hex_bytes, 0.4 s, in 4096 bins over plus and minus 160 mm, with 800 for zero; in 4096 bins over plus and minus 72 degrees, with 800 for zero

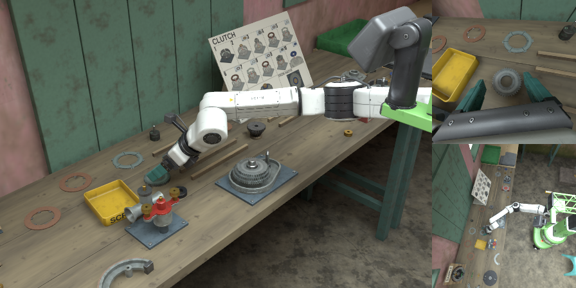R -166 757 1097, -66 71 26, 37 0 93, 82. Base. Camera 1625, -1 53 85, 100 2 0

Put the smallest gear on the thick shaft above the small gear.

7E38278F9800800800212800800800
